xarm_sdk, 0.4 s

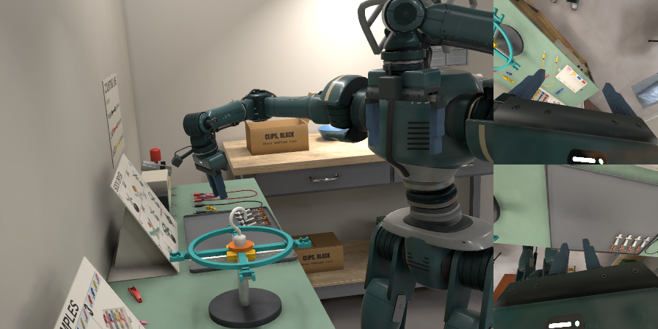R 332 -443 1035, -23 4 -97, -16 -99 0, 27. L 433 238 1272, 0 0 -100, 0 100 0, 110. Base. Camera 1218 805 1476, -60 -76 -23, -77 63 -7
right.set_servo_cartesian([332.4, -443.3, 1034.5, 179.9, 13.7, -9.5])
right.set_gripper_position(209)
left.set_servo_cartesian([433.0, 238.1, 1272.1, -179.9, 0.0, -179.9])
left.set_gripper_position(850)
base.move(0.0, 0.0, 0.0)

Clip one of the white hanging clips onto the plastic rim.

right.set_servo_cartesian([246.9, -526.2, 1012.6, 180.0, 20.6, -17.9])
left.set_servo_cartesian([433.1, 238.2, 1272.0, -180.0, 0.0, -179.9])
